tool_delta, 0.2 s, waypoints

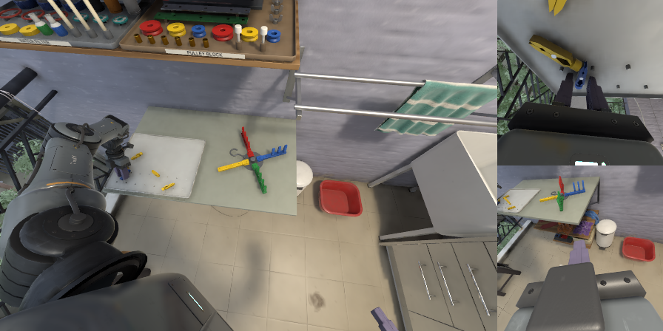R 348 577 -154, -27 43 86, 95 0 30, 0. L -648 784 344, -20 88 -43, 91 0 -41, 28. Base. Camera 806, 0 89 45, 100 0 0

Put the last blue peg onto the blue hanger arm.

R500500500 L500500500500500500472 B500500500
